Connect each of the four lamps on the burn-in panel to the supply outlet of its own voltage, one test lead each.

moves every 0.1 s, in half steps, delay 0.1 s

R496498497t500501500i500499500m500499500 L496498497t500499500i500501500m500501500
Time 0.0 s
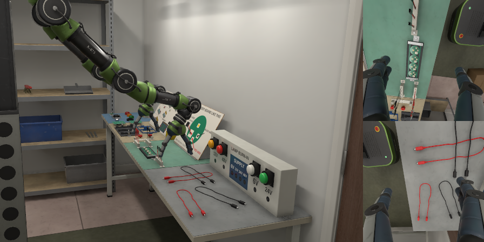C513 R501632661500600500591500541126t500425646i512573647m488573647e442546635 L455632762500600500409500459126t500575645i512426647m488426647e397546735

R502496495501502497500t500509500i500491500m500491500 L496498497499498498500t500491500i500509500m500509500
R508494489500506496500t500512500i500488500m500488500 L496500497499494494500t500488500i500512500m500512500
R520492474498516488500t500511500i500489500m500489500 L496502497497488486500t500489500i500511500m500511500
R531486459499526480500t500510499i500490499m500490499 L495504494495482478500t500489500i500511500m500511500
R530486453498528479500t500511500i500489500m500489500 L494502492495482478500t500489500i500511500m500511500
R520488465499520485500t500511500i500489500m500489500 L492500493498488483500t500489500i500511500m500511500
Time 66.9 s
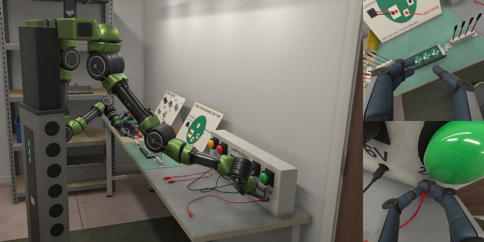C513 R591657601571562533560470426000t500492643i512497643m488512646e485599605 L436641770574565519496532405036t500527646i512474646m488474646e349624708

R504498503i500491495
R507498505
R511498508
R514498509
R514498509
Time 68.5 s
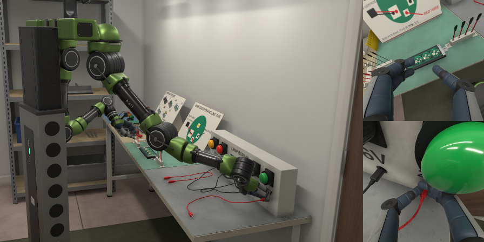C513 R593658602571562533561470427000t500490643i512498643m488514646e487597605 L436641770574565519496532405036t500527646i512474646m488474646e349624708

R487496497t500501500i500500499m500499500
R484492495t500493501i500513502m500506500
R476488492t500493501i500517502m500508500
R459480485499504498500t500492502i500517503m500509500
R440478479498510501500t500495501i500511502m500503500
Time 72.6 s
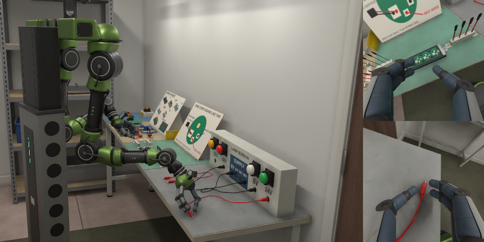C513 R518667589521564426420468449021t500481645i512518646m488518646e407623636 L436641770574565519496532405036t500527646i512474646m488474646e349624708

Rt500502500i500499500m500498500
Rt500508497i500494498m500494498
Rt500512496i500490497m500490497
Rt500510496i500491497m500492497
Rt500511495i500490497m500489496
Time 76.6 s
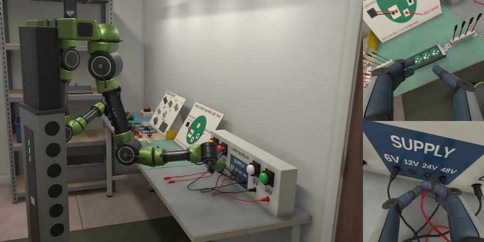C513 R565656653570563534556482419000t500491644i512504643m488512646e450622630 L436641770574565519496532405036t500527646i512474646m488474646e349624708

R513506504
R513504504501496497500
R513500504
R512500505
R512500505
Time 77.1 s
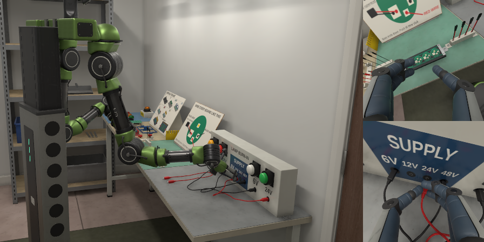C513 R568657654570562536557481420000t500491644i512504643m488512646e453621629 L436641770574565519496532405036t500527646i512474646m488474646e349624708

R510498506
R509498504
R509498504t500509496i500498499m500487495
Rt500511495i500496499m500485494
Rt500513493i500494497m500484493
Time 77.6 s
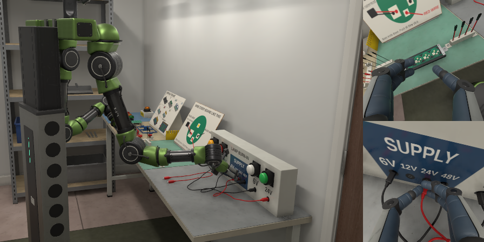C513 R569657655570562536557482420000t500491644i512503643m488512646e455620630 L436641770574565519496532405036t500527646i512474646m488474646e349624708

Rt500515492i500494497m500482492
Rt500516492i500493497m500480491
Rt500517491m500479490
Rt500516492i500494497
R506498504
R510498506
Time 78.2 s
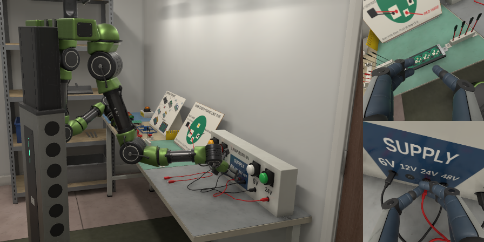C513 R570657655570562536557482420000t500492643i512500642m488512646e455620630 L436641770574565519496532405036t500527646i512474646m488474646e349624708

R514498509
R516498510
R518498509
hold
R513500507
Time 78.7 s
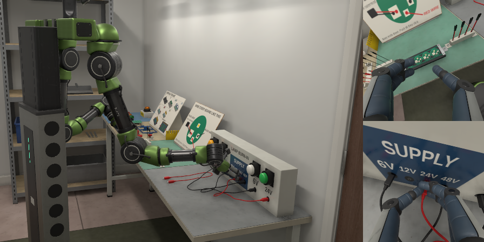C513 R571658655570562536557482420000t500492643i512499642m488512646e457620630 L435641770574565519496532405036t500527646i512474646m488474646e349624708

hold
hold
hold
R504498503t500513494i500496498m500483493
R498498501t500505498i500498499m500493498
R496498500t500499500i500501500m500501500
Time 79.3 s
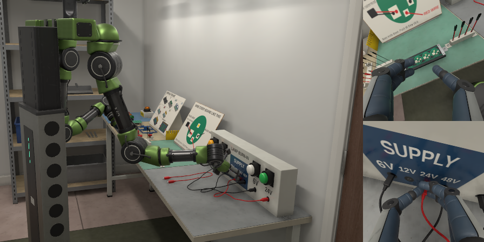C513 R571657655570562536557482420000t500492643i512500642m488512646e456620630 L435641770574565519496532405036t500527646i512474646m488474646e349624708

R495498498t500498500i500502500m500502500
R493500499t500497500i500503500m500502500
R489498497t500500499i500500499m500499500
R484492495t500496500i500504500m500503499
R476482492500498500500t500492501i500513503m500507500
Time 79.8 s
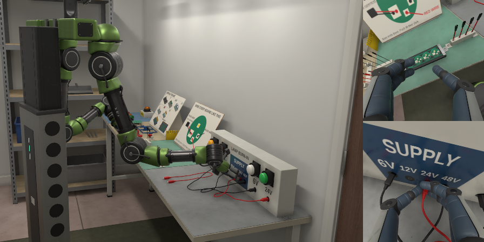C513 R570657655570562536557481420002t500489643i512502641m488515647e455621630 L436641770574565519496532405036t500527646i512474646m488474646e349624708

R466474495494490496500t500491502i500515504m500508500
R456470502487480493500i500513504
R452478516478464484500t500490501i500514502m500507500
R450490530471450479500t500492501m500504500
R451498541467440474500i500508501
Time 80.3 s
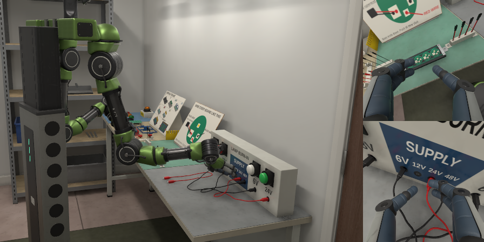C513 R562653657568561541568470433031t500476645i512522646m488525646e450622630 L436641770574565519496532405036t500527646i512474646m488474646e349624708

R451504545464434474500
R452506547464434474500
R452506547465434475500t500499500
R456506541468438476500
R458506537472444481500
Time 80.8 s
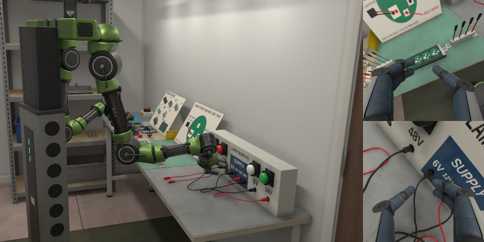C513 R552655666557561555580444479035t500473646i512526647m488526646e449622632 L436641770574565519496532405036t500527646i512474646m488474646e349624708

R463504528478452484500
R468502521483462489500
R476500515486472491500
R482500509491482496500
R489498505496490497500
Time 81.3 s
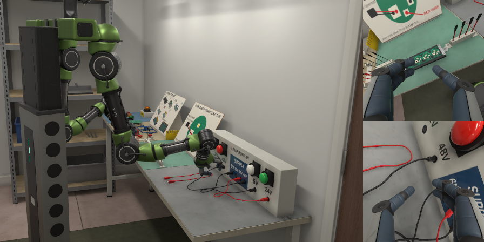C513 R546656671547564561577437508036t500473646i512526647m488526646e448622634 L436641770574565519496532405036t500527646i512474646m488474646e349624708

hold
hold
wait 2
R499492498e500492500 L497492499e501492502
R499478498e500478500 L497478499e500480500
R499460498e502462499 L497460499e501462502
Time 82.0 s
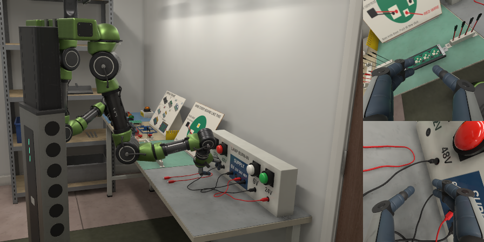C513 R546654671546564561577436509036t500473646i512526647m488526646e448621634 L436640770574565519496532405036t500527646i512474646m488474646e349623708

R497442499e503450501 L497444499e502452504
R497432499e503446501 L497434499e503446505
R498434501e503444501 L498436501e502446504
R498438501e503444501 L498438501e502446504
R498442501e503444501 L498442501e501446502
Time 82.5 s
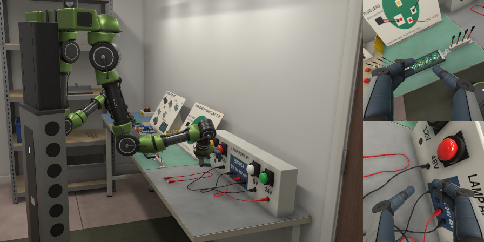C513 R546642671546564561577436509036t500473646i512526647m488526646e449611634 L436627770574565519496532405036t500527646i512474646m488474646e349613708

R497444499e500444500 L499444498e500446500
R497444499e500444500 L497446499e500444500
R497444499e500444500 L497444499e500444500
R499444498e500444500 L497444499e500444500
R499448498e500444500 L497448499e500444500
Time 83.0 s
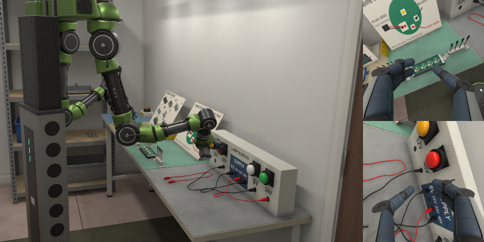C513 R546631671546564561577436509036t500473646i512526647m488526646e449600634 L436616770574565519496532405036t500527646i512474646m488474646e349602708

R499456498e500444500 L499458498e498444496
R498472501e498462501 L497474499e498460496
hold
hold
hold
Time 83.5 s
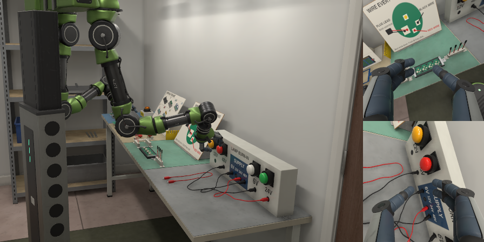C513 R546626671546564561577436509036t500473646i512526647m488526646e448592634 L435611770574565519496532405036t500527646i512474646m488474646e349594708

R496502502497494499500
R494510505495488498500
R488522511491476496500
R480532515488464495500
R472544515486448494500
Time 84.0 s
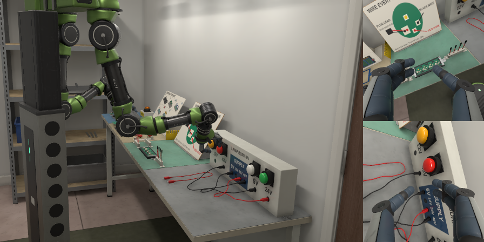C513 R544629673540566563574436520036t500473646i512526647m488526646e449592634 L436611770574565519496532405036t500527646i512474646m488474646e349594708

R463550512486434494500
R457554509485424497500
R453552504486420498500
R452550502485418501500
R449546501484418504500
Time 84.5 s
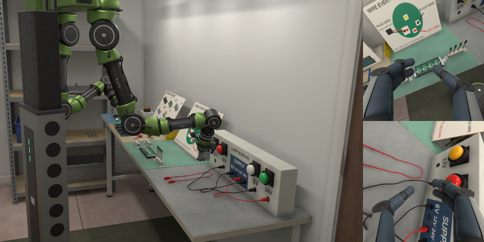C513 R536640675507572569551438559036t500473646i512526647m488526646e455591636 L436611770574565519496532405036t500527646i512474646m488474646e349594708

R448542500483418506500
R446538496482418509500
R445534494481418512500
R445532494480420513500
R443528494477420516500
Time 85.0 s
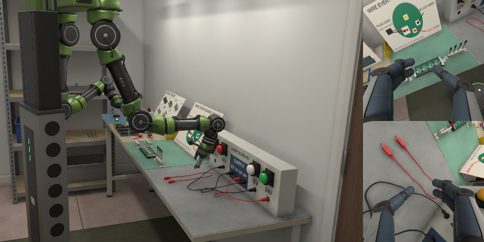C513 R524649674466579552512449585036t500473646i512526647m488526646e461588641 L436611770574565519496532405036t500527646i512474646m488474646e349594708

R441526494476422519500
R441522494475422522500
R440522497475424522500
R442522496475424522500
R443522498475426522500
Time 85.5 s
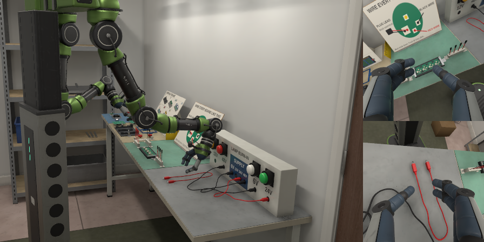C513 R512654673437577511469462587036t500473646i512526647m488526646e464586649 L436611770574565519496532405036t500527646i512474646m488474646e349594708

R447522498477432521500
R454520499480440517500
R462522497483450515500
R469522496486460512500
R477522494491472509500 L499498498
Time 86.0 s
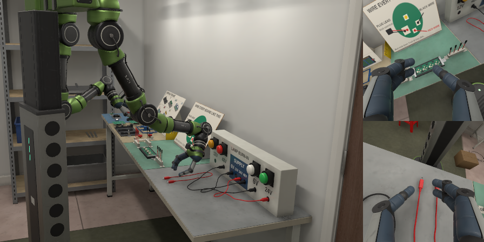C513 R503658671431567472440468573036t500473646i512526647m488526646e463584656 L435611770574565519496532405036t500527646i512474646m488474646e349594708

R484518495496482505500
R491512496
R495506498
hold
R497500499
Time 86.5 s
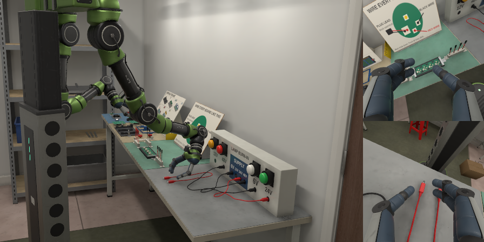C513 R501661671432564465435468569036t500473646i512526647m488526646e462584657 L436611770574565519496532405036t500527646i512474646m488474646e349594708

R497500499500500500500
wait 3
R496504497t500505500i500495500m500495500
R494510496500502500500
R490520494500504500500t500505500i500495500m500495500
R488526490t500505500i500495500m500495500
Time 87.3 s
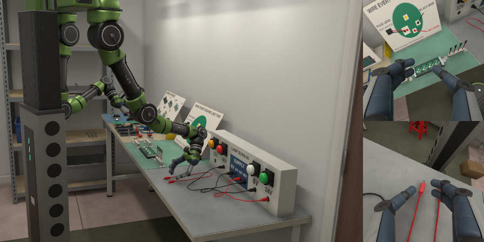C513 R500663670431564466435468569027t500478645i512521647m488522646e462584657 L436611770574565519496532405036t500527646i512474646m488474646e349594708

R488528490500504500500t500505500i500495500m500495500
R489526492t500503499i500497499m500498499
R494522496t500509497i500492498m500493498
R496516497t500503499i500498499m500498499
R497510499t500506498i500495499m500495499
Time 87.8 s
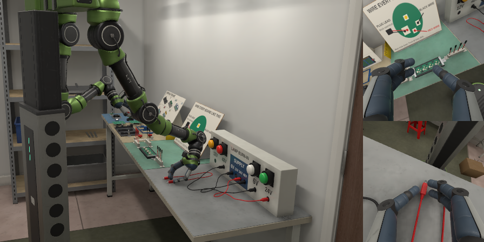C513 R498668669431564467437468570012t500486644i512514645m488515645e464583658 L436611770574565519496532405036t500527646i512474646m488474646e349594708

R497504499t500496502i500503501m500502501
hold
Rt500499502i500498501m500499501
Rt500501502m500497501
Rt500502501
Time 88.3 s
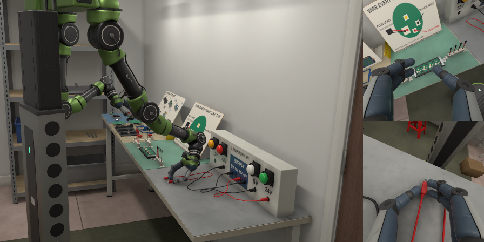C513 R499668669431564467437468570010t500487645i512514647m488514646e464583658 L435611770574565519496532405036t500527646i512474646m488474646e349594708

Rt500503501i500495500m500496500
Rt500504500i500495500m500495500
Rt500504500i500495500m500499500
Rt500499500i500495500
Rt500504498i500498499m500496498
